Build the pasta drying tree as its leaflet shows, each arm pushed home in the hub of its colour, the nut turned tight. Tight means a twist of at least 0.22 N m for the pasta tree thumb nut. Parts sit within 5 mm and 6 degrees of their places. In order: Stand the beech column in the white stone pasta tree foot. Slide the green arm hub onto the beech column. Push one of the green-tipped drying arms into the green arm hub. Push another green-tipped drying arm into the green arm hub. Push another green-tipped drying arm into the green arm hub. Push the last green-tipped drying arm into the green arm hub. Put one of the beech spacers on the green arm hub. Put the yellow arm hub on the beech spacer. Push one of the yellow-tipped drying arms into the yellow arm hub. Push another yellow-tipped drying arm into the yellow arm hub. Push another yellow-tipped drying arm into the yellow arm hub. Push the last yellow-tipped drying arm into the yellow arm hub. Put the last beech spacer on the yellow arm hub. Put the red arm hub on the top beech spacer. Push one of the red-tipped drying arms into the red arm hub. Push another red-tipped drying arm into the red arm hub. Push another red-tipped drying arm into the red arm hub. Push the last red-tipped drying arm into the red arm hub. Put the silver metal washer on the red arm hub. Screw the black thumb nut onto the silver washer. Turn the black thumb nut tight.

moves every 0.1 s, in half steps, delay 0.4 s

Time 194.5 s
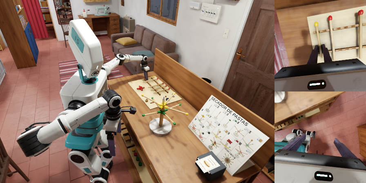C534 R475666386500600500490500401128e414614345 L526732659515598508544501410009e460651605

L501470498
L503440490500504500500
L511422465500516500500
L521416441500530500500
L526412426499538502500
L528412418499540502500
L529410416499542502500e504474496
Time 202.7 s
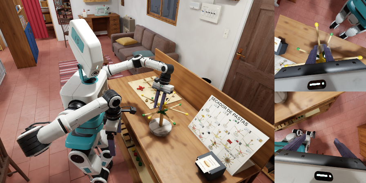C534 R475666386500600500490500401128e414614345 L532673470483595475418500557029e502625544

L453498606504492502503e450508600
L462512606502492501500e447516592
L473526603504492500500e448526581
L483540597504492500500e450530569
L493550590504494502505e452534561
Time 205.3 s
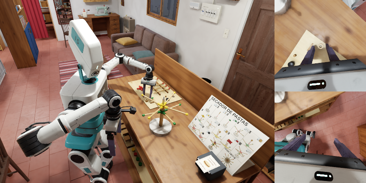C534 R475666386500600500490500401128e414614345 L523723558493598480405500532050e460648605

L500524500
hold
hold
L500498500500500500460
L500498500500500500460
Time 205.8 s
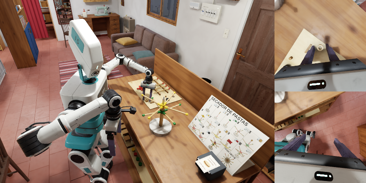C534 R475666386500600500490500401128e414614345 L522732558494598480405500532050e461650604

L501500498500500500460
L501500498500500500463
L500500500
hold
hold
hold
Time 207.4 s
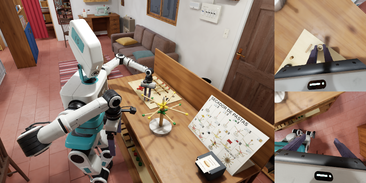C534 R475666386500600500490500401128e414614345 L523726558494598480405501532023e461649604

L523418418500492500500
L523418418500494500500
L522418417500494500500
L522418417498492499500e550454445
L522418417498492499500e545452442
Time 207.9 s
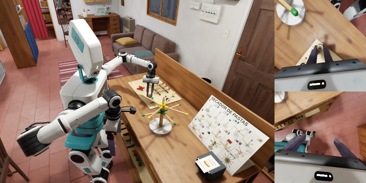C534 R475666386500600500490500401128e414614345 L529701535495598481403501526023e472641597

L522420417500492500500e544454435
L522426420500492500500e539456432
L522428420498494499500
L522432420498494499500
L522436417500492500500
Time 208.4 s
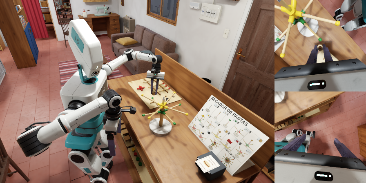C534 R475666386500600500490500401128e414614345 L534680515496598480402500519023e486629581

L523436409501492498500
L525438405499494497500e516460396
L520456429e506470420
L512478459499498497500
L507488477498498499500
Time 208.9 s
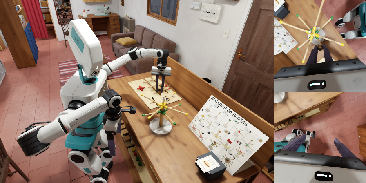C534 R475666386500600500490500401128e414614345 L541661491497598480401500513023e495619558

L507490481498498499500
L505492485
L503494490
L502498496
L501500498
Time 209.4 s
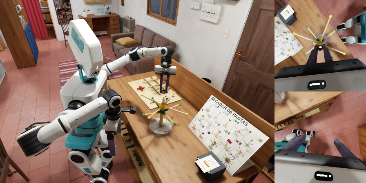C534 R475666386500600500490500401128e414614345 L544654479498598479401500510023e497614543

hold
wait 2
L503520499501498503500
L504542500
L504544500
L502536501
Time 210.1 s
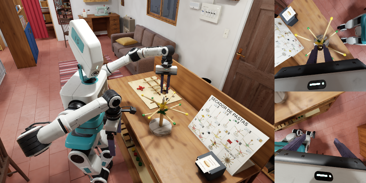C534 R475666386500600500490500401128e414614345 L545653477499598479401501510023e497614541

L499532502
L498536499e503510513
L500544500e504512513
L499556497e509522513
L500550496e507522513
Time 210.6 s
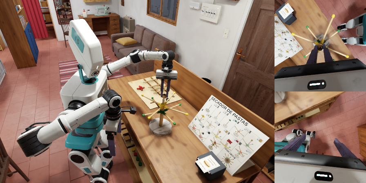C534 R475666386500600500490500401128e414614345 L545663477498598480400500509023e499619544

L498536495e504516509
L497518496
hold
L500504496
hold
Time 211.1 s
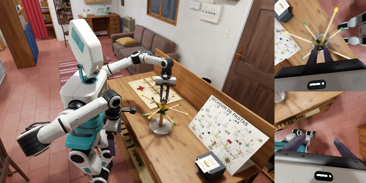C534 R475666386500600500490500401128e414614345 L546675477498598481400500509023e500623548

L500504496500500500522
hold
hold
hold
L501492503
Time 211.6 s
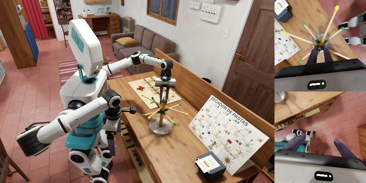C534 R475666386500600500490500401128e414614345 L545676477498598480400500509023e500623548

L500468509
L503442517
L504430536
L504436558500496500503e483474525
L503474584501474503500e478486558
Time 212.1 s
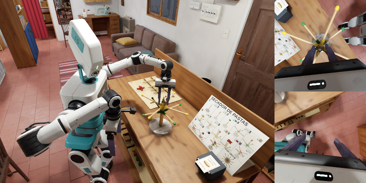C534 R475666386500600500490500401128e414614345 L545675477498598480400500509045e500622548

L498514602502450505507e476502584
L498542606504438506500e469512592
L501556606504434506509
L504568598502442505500
L509578589501454503506
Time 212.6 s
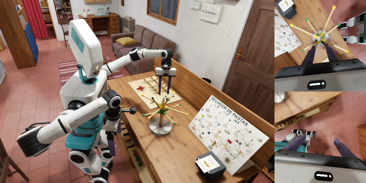C534 R475666386500600500490500401128e414614345 L546663493500598480400499495045e494619560

L511580577500460500500
L510578570500464500510e474530547
L498572571498470508500e476528539
L485564575497476514504e474530538
L478550585500470513500e466526541
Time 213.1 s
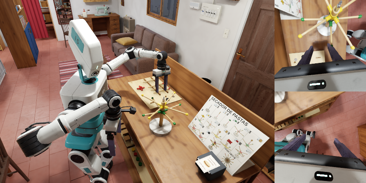C534 R475666386500600500490500401128e414614345 L547681520506598483417495444064e486628581

L472536591506458510503e460516540
L471528593513446506500
L469528597518438504500
L466530604518434504500
L467530606518434504505
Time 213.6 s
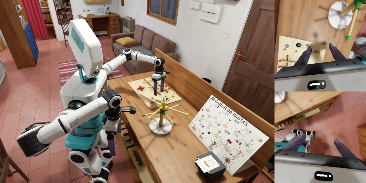C534 R475666386500600500490500401128e414614345 L543699545502599485444489418081e476635593

L466526599518434504500
L463522587515438501508
L453520584507460486500
L445518582501482467505
L438514579497490470500
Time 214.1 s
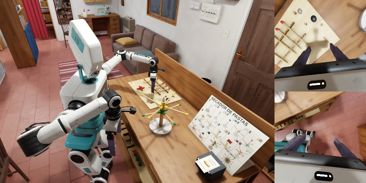C534 R475666386500600500490500401128e414614345 L534707570502600501497502400086e464640602

L437512576496492482505
L444518581497490496500e416548503
L447526583498488508500e450534497
L462532562497492510500
L481536533500496504500
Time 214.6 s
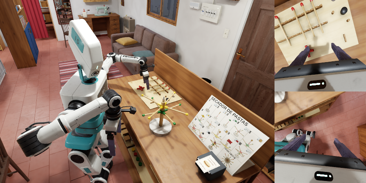C534 R475666386500600500490500401128e414614345 L519711593520598506526501403104e432655611

L493528514
L497516505
L498508504
L499504502
L497502501499500502500
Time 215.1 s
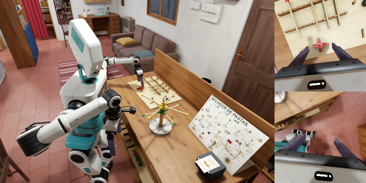C534 R475666386500600500490500401128e414614345 L509720609517598506533500406104e423660610

hold
L500500500
hold
L503502499
L504520500
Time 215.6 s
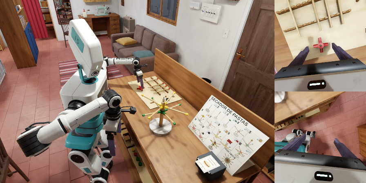C534 R475666386500600500490500401128e414614345 L509721610516599506533500406104e423660610

L504542500501498498500
L504552500
L503548499
L501530498
hold
hold
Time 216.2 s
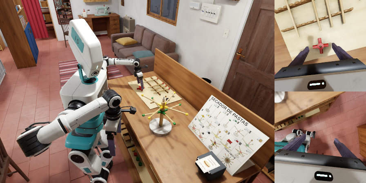C534 R475666386500600500490500401128e414614345 L509727610516598506534500406104e424659611

L500500500500500500460
L500500500500500500460
L500500500500500500460
hold
L500500500500500500460
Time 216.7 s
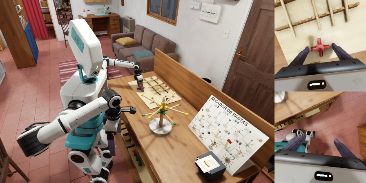C534 R475666386500600500490500401128e414614345 L510733609516598506534500406104e424659611

L500500500500500500490
L500500500500500500490
L500500500500500500490
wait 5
L501472498e498508499
L503446490
L511438461500504500500
L520442429500508500500
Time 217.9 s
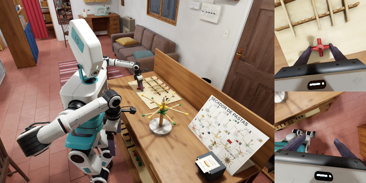C534 R475666386500600500490500401128e414614345 L509732609516598506534501406080e424659611

L526444408500510500500
L526444399499508502500
L527444397499508502500
L528444395497510501500
L528444395498510499500
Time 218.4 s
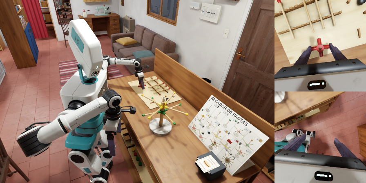C534 R475666386500600500490500401128e414614345 L514715593517598506528501404080e430656611

L528444395498510499500e576448478
L527444397500510500500e577440471
L527444397500510500500e577438463
L528446395497510501500e574440454
L528444395498510499500
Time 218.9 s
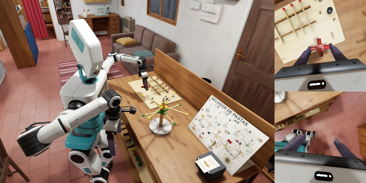C534 R475666386500600500490500401128e414614345 L522701566517598504521501402080e450644608

L527442397498510499500
L527444397498508499500
L529446398498508499500e557448426
L530444396500510500500e552448419
L528444395498510499500e548456414
